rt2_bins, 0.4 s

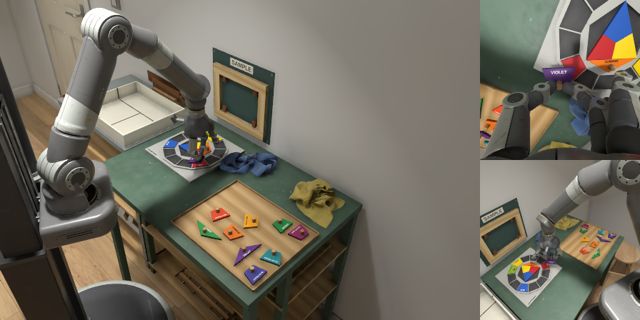R 498 234 99, 1 2 -100, 65 76 2, 8, tips 0 -18 175, 30 105 172, 0 14 176, -30 102 174. Camera 187 -997 1009, 29 75 -60, 94 -35 2

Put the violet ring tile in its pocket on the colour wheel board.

0 104 167 127 127 128 227 255 128 128 128 128 128 128 128 128 128 128 128 128
